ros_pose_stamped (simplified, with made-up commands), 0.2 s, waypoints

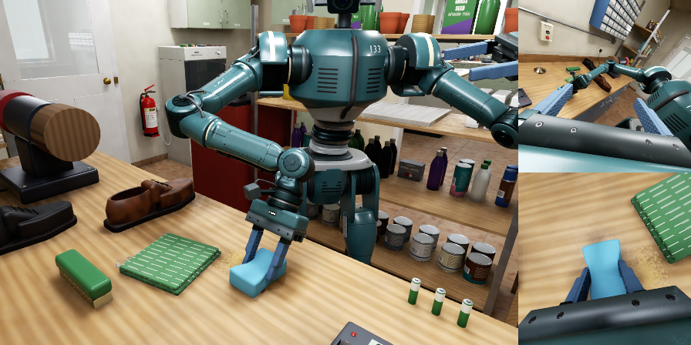R 525 -281 928, 35 -37 -86, -71 -70 1, 49. L 442 99 1298, -21 -96 -20, -96 17 22, 110. Camera 1073 -332 1344, -92 8 -37, 9 100 1
right_pose: {position: {x: 0.5247, y: -0.2809, z: 0.9284}, orientation: {x: 0.889, y: -0.372, z: 0.244, w: 0.108}}
right_gripper: {position: 0.0491}
left_pose: {position: {x: 0.4415, y: 0.0993, z: 1.2976}, orientation: {x: 0.549, y: -0.547, z: 0.339, w: 0.534}}
left_gripper: {position: 0.1100}

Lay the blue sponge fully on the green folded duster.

right_pose: {position: {x: 0.5481, y: -0.2564, z: 0.9284}, orientation: {x: 0.889, y: -0.372, z: 0.244, w: 0.105}}
right_gripper: {position: 0.0477}
left_pose: {position: {x: 0.4424, y: 0.0996, z: 1.2973}, orientation: {x: 0.549, y: -0.546, z: 0.339, w: 0.534}}
